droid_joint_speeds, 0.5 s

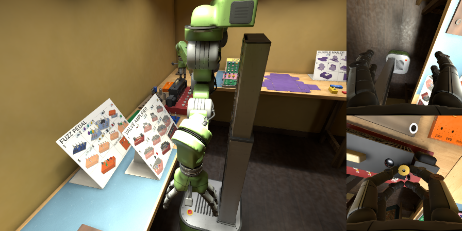R joints 53 14 39 64 103 165 123, 367 -587 188, -3 -1 -100, 30 -95 0, 19, tips 18 -18 146, 18 17 147, -18 8 143, -18 -8 143. L joints 96 -29 89 53 118 151 -151, 45 573 204, 0 0 -100, 99 12 0, 126, tips 18 74 147, 18 -74 147, -18 -74 147, -18 74 147. Torso joints 838. Base. Camera -24 904 722, 27 -81 -51, -96 -29 -4

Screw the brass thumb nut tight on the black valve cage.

[-0.02, -0.11, 0.19, -0.11, 0.06, -0.04, 1.24, 0.97, 0.000, 0.008, -0.002, 0.000, -0.012, -0.006, 0.000, -0.010, -0.005, 0.000, 0.011, -0.004, 0.00, 0.00, 0.00, 0.00, 0.00, 0.00, 0.00, 0.00, 0.000, 0.000, 0.000, 0.000, 0.000, 0.000, 0.000, 0.000, 0.000, 0.000, 0.000, 0.000, 0.000, 0.000, 0.000, 0.000]
